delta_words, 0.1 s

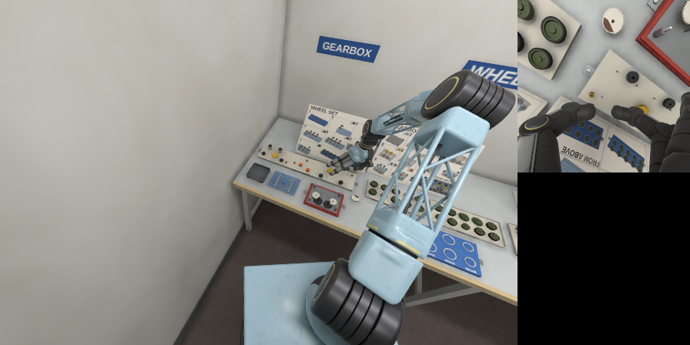R 510 872 722, -4 100 -1, -99 -4 -10, 24, tips 0 -25 158, 30 125 157, 0 22 160, -30 123 158. Base. Camera 930, 0 78 63, 100 0 0

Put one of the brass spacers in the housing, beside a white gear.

R right 15 down 6 away 2 ccw 19 close 1t500501500i500501499m500500500r500502499 B500500500
